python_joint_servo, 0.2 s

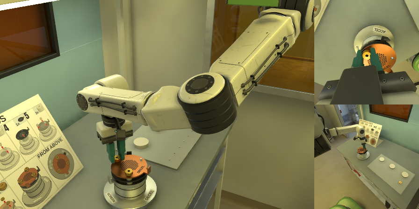R joints -72 69 102 91 -68 -78 19, 756 162 128, 1 0 -100, -67 -75 0, 21. Torso joints 550. Base. Camera 397 835 688, 29 -85 -45, -95 -32 0
arm.servo_j([-1.257, 1.203, 1.786, 1.582, -1.192, -1.366, 0.325])
arm.gripper.move(0.021)
torso.move(0.550)
base.move(0.000, 0.000, 0.000)

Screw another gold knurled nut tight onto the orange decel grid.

arm.servo_j([-1.244, 1.247, 1.831, 1.580, -1.229, -1.325, 0.794])
arm.gripper.move(0.018)
